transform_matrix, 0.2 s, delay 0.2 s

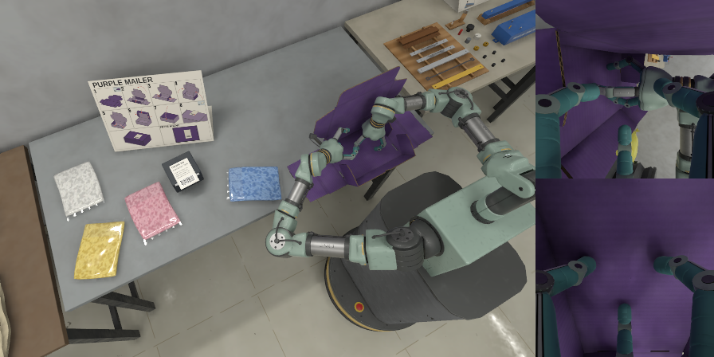R 477 -45 817, 0 0 -100, -88 47 0, 72, tips 0 -44 147, 38 22 146, -38 22 146. L 480 84 921, 27 -88 -39, 51 -21 83, 69, tips 0 44 146, 31 -22 146, -39 -22 147. Base. Camera 26 657 1978, 39 -20 -90, -46 -89 0
right matrix: -0.475 -0.880 -0.004 0.477 -0.880 0.475 0.002 -0.045 0.000 0.004 -1.000 0.817; gripper: 0.072; thumb: 0.000 -0.044 0.147; index: 0.038 0.022 0.146; middle: -0.038 0.022 0.146
left matrix: 0.815 0.510 0.274 0.480 0.430 -0.215 -0.877 0.084 -0.389 0.833 -0.394 0.921; gripper: 0.069; thumb: 0.000 0.044 0.146; index: 0.031 -0.022 0.146; middle: -0.039 -0.022 0.147
base: 0.000 0.000 0.000

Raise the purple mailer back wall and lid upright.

right matrix: -0.478 -0.878 0.002 0.477 -0.878 0.478 -0.003 -0.045 0.002 -0.003 -1.000 0.799; gripper: 0.077; index: 0.035 0.026 0.149; middle: -0.046 0.026 0.148
left matrix: 0.816 0.507 0.278 0.477 0.430 -0.209 -0.879 0.084 -0.387 0.836 -0.388 0.910; gripper: 0.078; index: 0.041 -0.033 0.147; middle: -0.038 -0.023 0.147
